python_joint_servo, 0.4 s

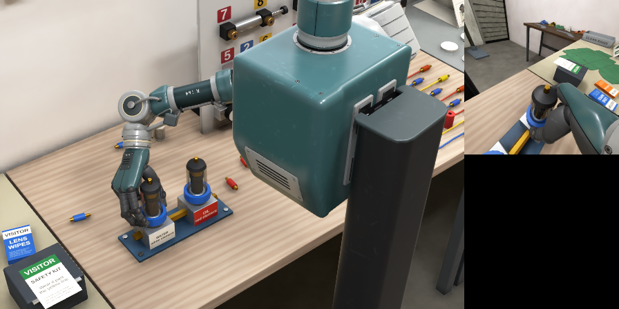R joints 50 16 -76 61 -79 77 119, 423 40 76, -44 -10 -89, -22 97 0, 52, tips 16 13 124, 24 80 126, 7 80 125, -10 40 65, -21 39 59. Torso joints 858. Base. Camera -480 708 1136, 55 -55 -63, -71 -71 1
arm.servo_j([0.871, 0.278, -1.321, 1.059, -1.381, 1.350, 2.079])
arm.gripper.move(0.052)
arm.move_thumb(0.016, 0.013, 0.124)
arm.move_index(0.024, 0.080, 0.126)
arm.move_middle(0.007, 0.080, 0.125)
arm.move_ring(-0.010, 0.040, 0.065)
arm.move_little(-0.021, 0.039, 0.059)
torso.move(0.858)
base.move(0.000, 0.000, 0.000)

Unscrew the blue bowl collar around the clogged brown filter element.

arm.servo_j([1.005, -0.110, -1.556, 0.610, -1.492, 1.781, 1.356])
arm.gripper.move(0.035)
arm.move_thumb(0.017, 0.053, 0.113)
arm.move_index(0.022, 0.059, 0.121)
arm.move_middle(0.006, 0.057, 0.120)
arm.move_ring(-0.010, 0.040, 0.061)
arm.move_little(-0.020, 0.040, 0.055)
